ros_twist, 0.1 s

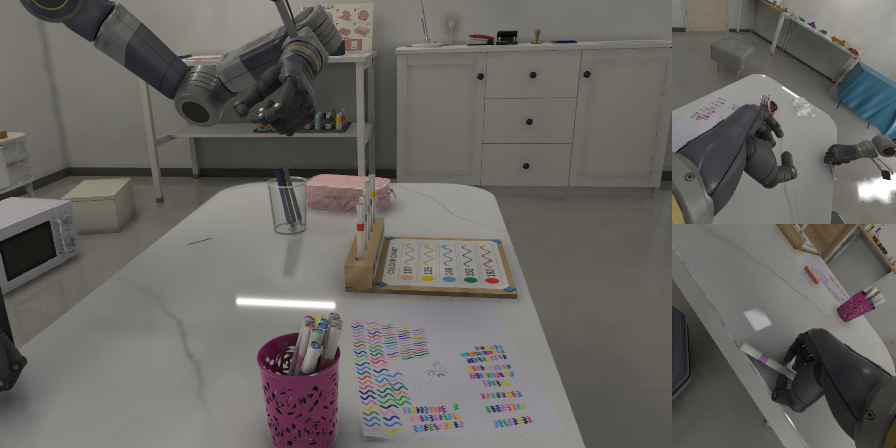R 378 -184 4, 0 0 -100, 67 75 0, 12, tips 17 28 106, 18 66 108, 6 44 74, -10 40 66, -21 39 59. L 529 152 287, -40 -74 -54, -90 43 8, 14, tips 17 -27 107, 17 -67 108, 7 -43 74, -10 -40 66, -22 -39 59. Base. Camera 1043 -444 404, -50 80 -33, 85 52 -3

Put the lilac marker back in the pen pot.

right_twist: {linear: {x: -0.005, y: 0.003, z: -0.023}, angular: {x: 0.00, y: 0.00, z: 0.00}}
right_gripper: {position: 0.012}
right_thumb: {thumb_x: 0.000, thumb_y: 0.000, thumb_z: 0.000}
right_index: {index_x: 0.000, index_y: 0.000, index_z: 0.000}
right_middle: {middle_x: 0.000, middle_y: 0.000, middle_z: 0.000}
right_ring: {ring_x: 0.000, ring_y: 0.000, ring_z: 0.000}
right_little: {little_x: 0.000, little_y: 0.000, little_z: 0.000}
left_twist: {linear: {x: 0.000, y: 0.000, z: 0.000}, angular: {x: 0.00, y: 0.00, z: 0.00}}
left_gripper: {position: 0.014}
left_thumb: {thumb_x: 0.000, thumb_y: 0.000, thumb_z: 0.000}
left_index: {index_x: 0.000, index_y: 0.000, index_z: 0.000}
left_middle: {middle_x: 0.000, middle_y: 0.000, middle_z: 0.000}
left_ring: {ring_x: 0.000, ring_y: 0.000, ring_z: 0.000}
left_little: {little_x: 0.000, little_y: 0.000, little_z: 0.000}
cmd_vel: {linear: {x: 0.000, y: 0.000}, angular: {z: 0.00}}
